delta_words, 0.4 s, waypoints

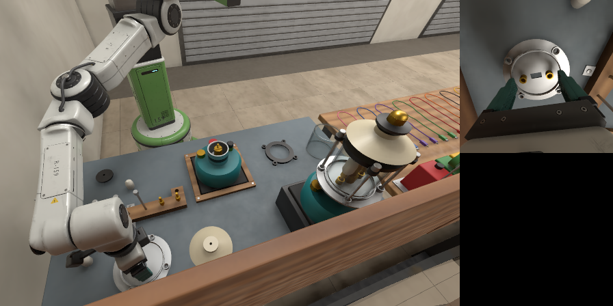R -212 597 160, 0 100 0, -60 0 80, 83. Base. Camera 637, 3 75 67, 100 -4 0

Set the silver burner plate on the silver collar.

R right 1 down 18 B500500500
